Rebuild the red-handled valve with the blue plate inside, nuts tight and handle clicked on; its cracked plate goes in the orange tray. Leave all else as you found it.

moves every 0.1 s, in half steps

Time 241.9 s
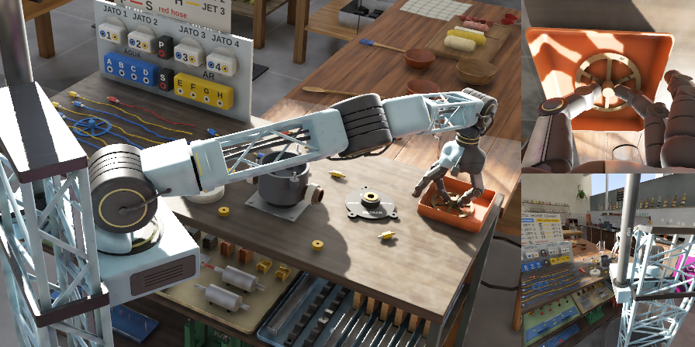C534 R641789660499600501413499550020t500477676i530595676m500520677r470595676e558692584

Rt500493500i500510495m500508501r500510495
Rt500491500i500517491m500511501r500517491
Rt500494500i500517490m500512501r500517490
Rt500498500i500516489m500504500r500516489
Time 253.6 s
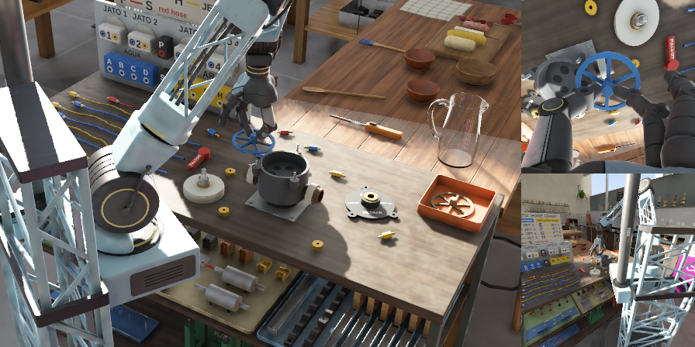C534 R507750672498600504437496577016t500478675i530594676m500518677r470599675e508612579

R597492439499534501500
R584496449499522501500
R561504462500512500500
R540512475499504499500
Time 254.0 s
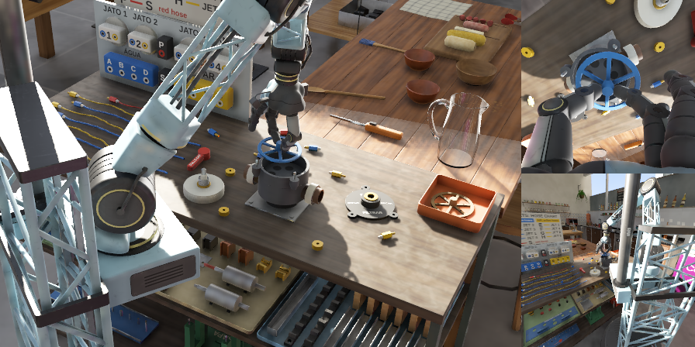C534 R523750663497600504449495586016t500478675i530594676m500518677r470599675e511611569

R521514485
hold
hold
hold
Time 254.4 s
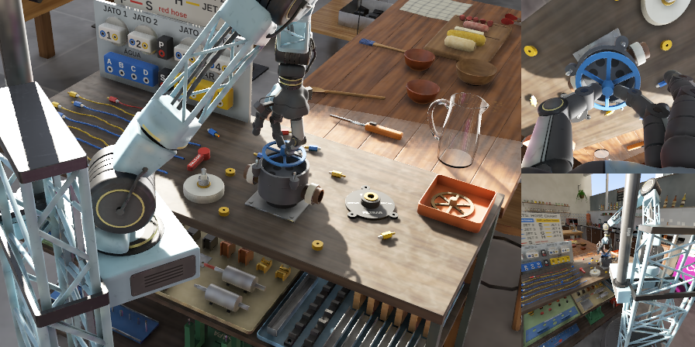C534 R525752661498600503448496586016t500478675i530594676m500518677r470599675e512612569

hold
R500506503496502496500
R500512503494502491500
R499522504
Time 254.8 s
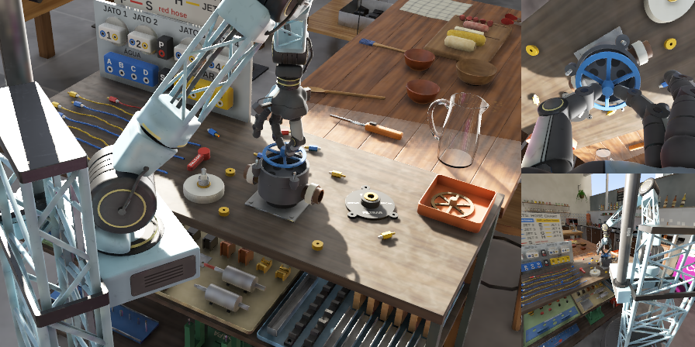C534 R525753662502600501449500586016t500478675i530594676m500518677r470599675e511611571

R499530501
R501536499
R501538501
R500536500
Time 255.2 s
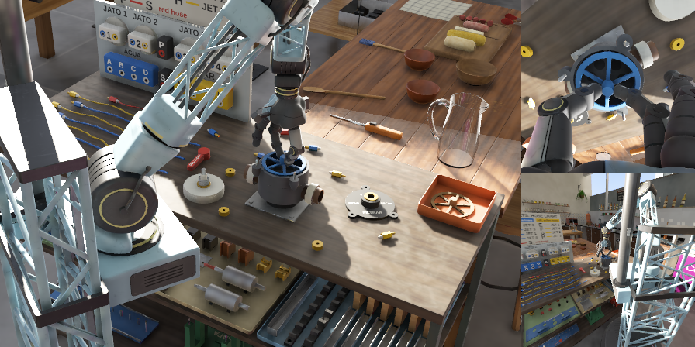C534 R525761662502600501449500586016t500478675i530594676m500518677r470599675e513614575

R501534499
R500528500
R499520499
R499510499t500514495m500482494
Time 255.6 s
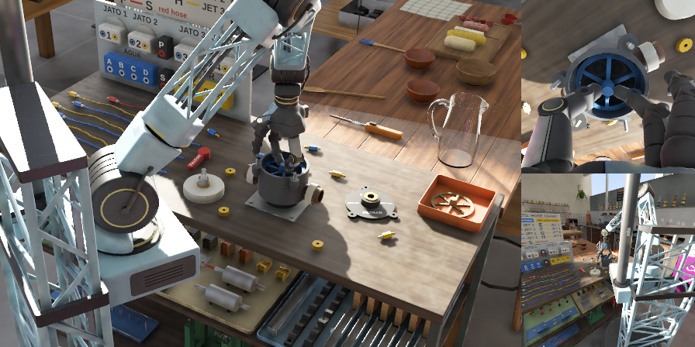C534 R525766662502600501449500586016t500478675i530594676m500518677r470599675e515617578

hold
hold
hold
hold
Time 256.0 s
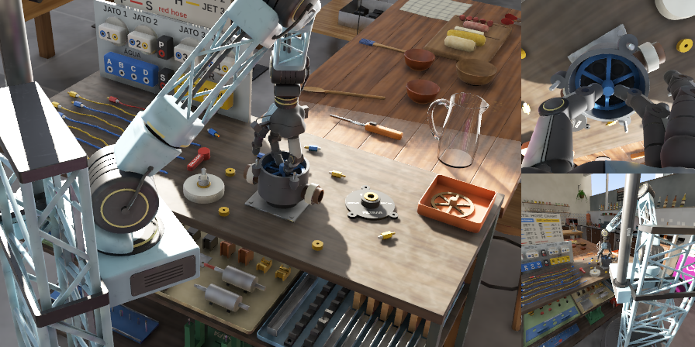C534 R525766662502600501449500586016t500480675i530594676m500519678r470599675e515617578

R500504500
R500508500t500509496m500485494
R500512500t500503499m500495498
R501510499t500499500m500501500
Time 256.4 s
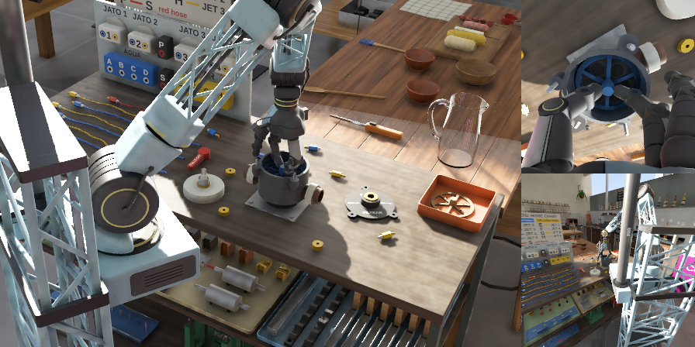C534 R525768662502600501449500586017t500478675i530594676m500519678r470599675e516617579

hold
Rt500499500m500501500
hold
Rt500497500i500502499m500503500r500502499
Rt500492500i500511495m500508500r500509494
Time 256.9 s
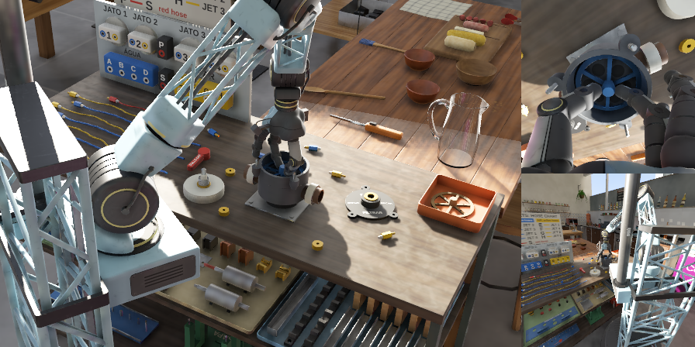C534 R525768662502600501449500586021t500477675i530594676m500521678r470599675e516618579

Rt500491501i500520489m500509500r500514491
Rt500494501m500505500r500515490
Ri500515490r500516489
R500492500t500502500i500514490m500496499r500513490
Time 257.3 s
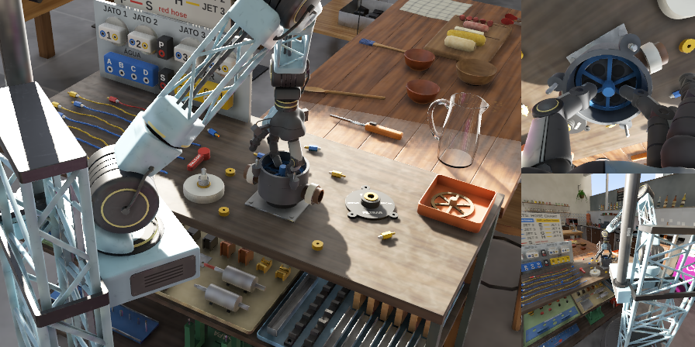C534 R525768662502600501449500586036t500470676i530614665m500529678r470616664e516618579

R500480500t500507498i500506496m500489497r500504497e496494487
R499458499t500512496i500495504m500482494r500497503e487486479
R499438499t500501500i500503498m500500501r500502498e478476471
R483428503t500496502m500507503e463466474
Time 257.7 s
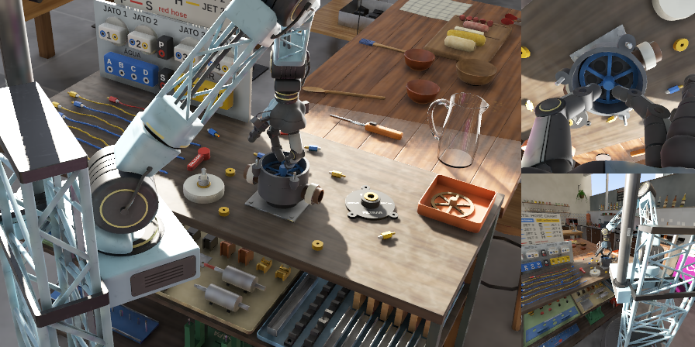C534 R525761662502600501449500586015t500477674i530618663m500516674r470620662e513614575

R449432508t500494502e453462484
R414452515499500501500m500505501r500505496
R388476517499498501500i500502498
R377498520
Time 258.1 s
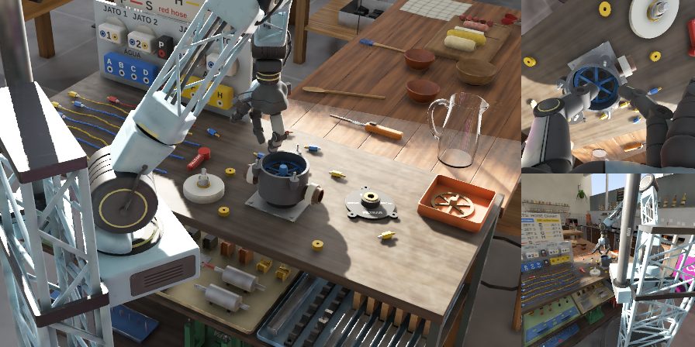C534 R510751664502600501449500586031t500472676i530623659m500526678r470624658e503607574

R373512518500498503500
R374522517499498504500
R380528517i500503497
R395536516500498503500e485510554
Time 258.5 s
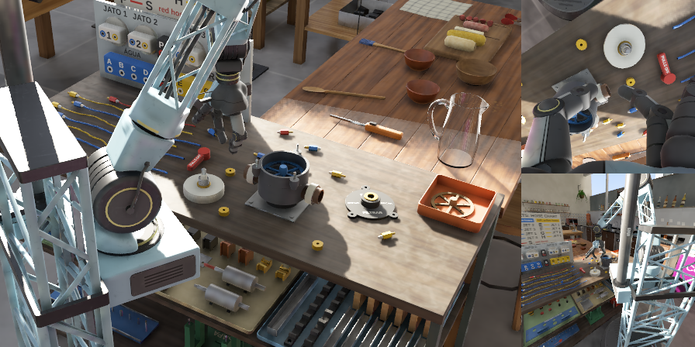C534 R484754667501600500448501585031t500471676i530623659m500526678r470625657e496605584

R415542513e495516552
R445544507
R470540504
R487528501
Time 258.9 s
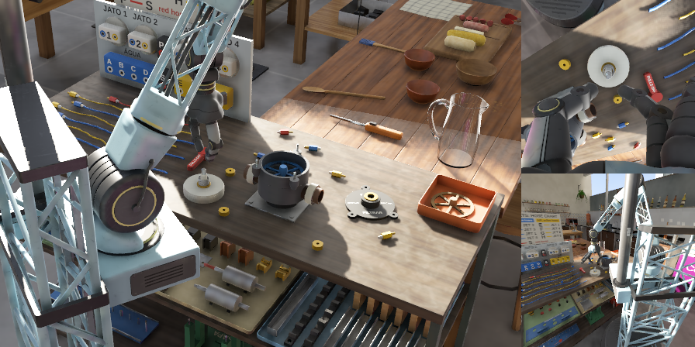C534 R471763669500600500447500585031t500471676i530622659m500526678r470625657e495609593

R497514500
hold
hold
R500514497
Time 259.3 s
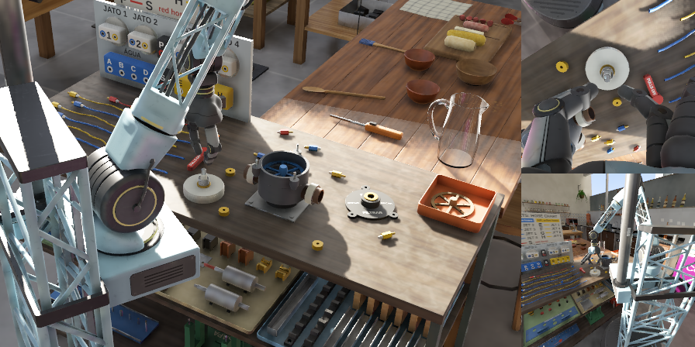C534 R471765669500600500447500585031t500471676i530622659m500526678r470625657e495609595

R500532497
R499548499
R500550500t500501500i500502498m500498500
R500544500t500505500m500495500
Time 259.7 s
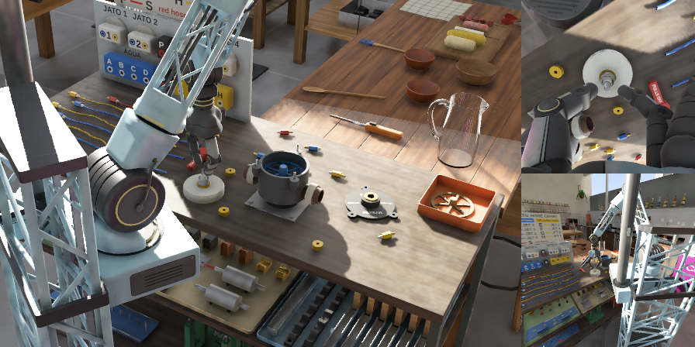C534 R471774668500600500447500585030t500472676i530622660m500525678r470625657e497613601

R500530500
R500514500t500505500i500503497m500495500
Rt500505500m500495500
R501500499t500505500m500495500
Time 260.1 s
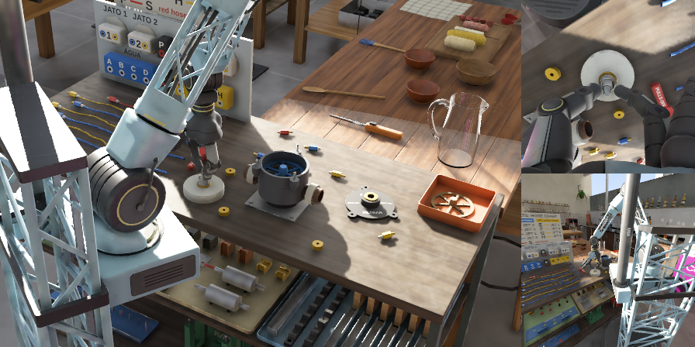C534 R471777668500600500447500585018t500478676i530621660m500519678r470625657e497615604

Rt500505500m500495500
Rt500505500m500495500
Rt500505500m500495500
Rt500505500m500495500
Rt500502499m500497498r500499500
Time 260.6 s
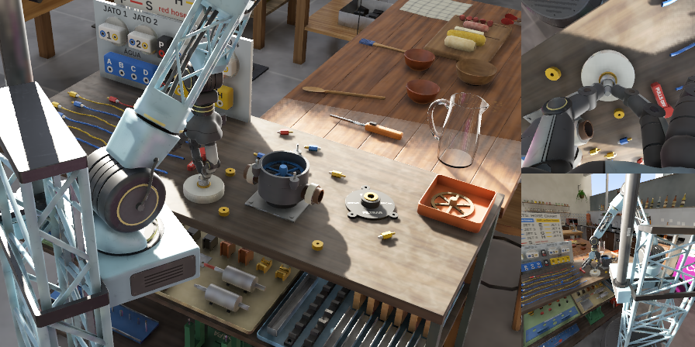C534 R471777668500600500447500585009t500482676i530621660m500514679r470624657e497615604

Rt500505498i500501499m500490496r500496503
Rt500509496i500497502m500484493r500493506
Rt500511495i500494505m500483492r500492506
Rt500512495i500493505m500483492r500492506
Ri500495504m500483493r500492506
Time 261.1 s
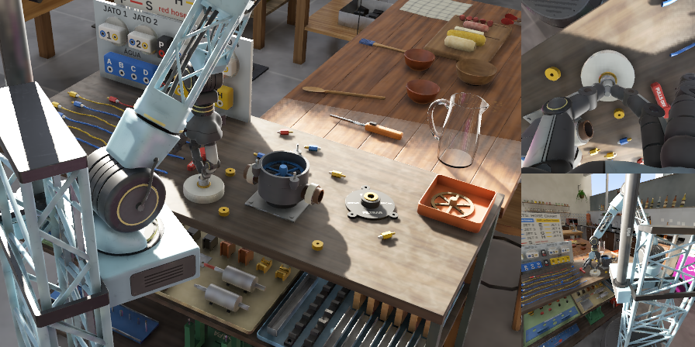C534 R471777668500600500447500585006t500483675i530613666m500513678r470616664e497615604

R500490500i500496503r500492505
R500478500i500494504r500492505
R500458500i500497502r500492505
R503438500r500492505
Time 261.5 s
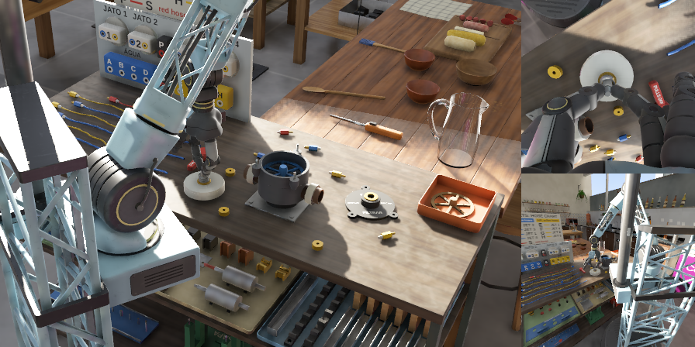C534 R471773668500600500447500585006t500484675i530607671m500513678r470607670e496613601

R514416497i500499501r500492504e494466433
R528402495r500491504
R548396492e473456415
R562400489500500503500t500511496i500501499r500496502e463456419
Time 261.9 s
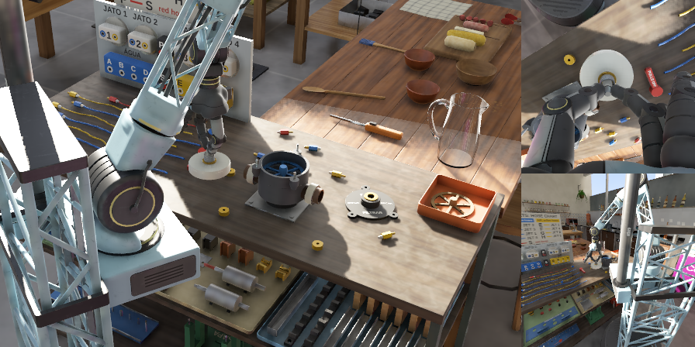C534 R476755667500600501447499585006t500484675i530607671m500513678r470597675e493605586

R576408489
R591418487501500501500
R603430486501500501500
R609440483501500501500
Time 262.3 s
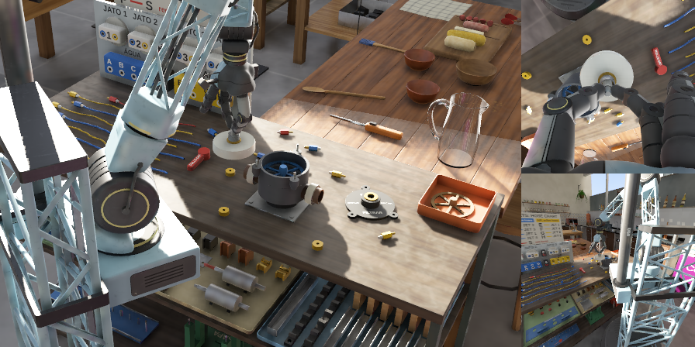C534 R493738665499600502447498585006t500484676i530604673m500513678r470595676e489599571

R616456481
R618474483501500501500
R608494484
R586518488
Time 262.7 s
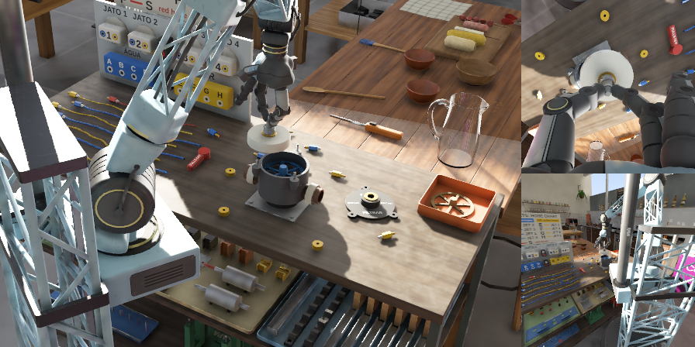C534 R516732662497600504447496584006t500484676i530604673m500513678r470595676e496601565

R558534491
R530536496e537522506
R510528499e523514506
R500514500e508506503
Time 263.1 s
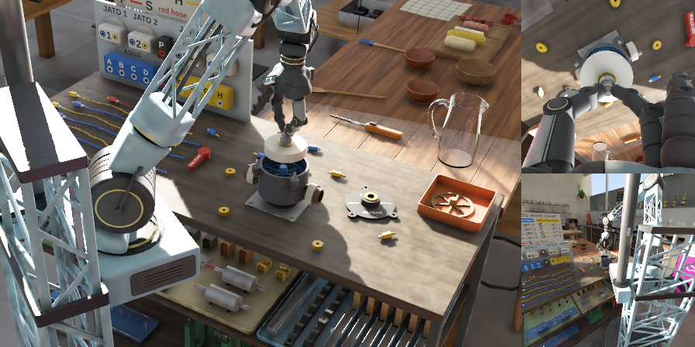C534 R525739661497600503447496585006t500484676i530604673m500513678r470595676e504606565

Re497500503
hold
R499498499
hold
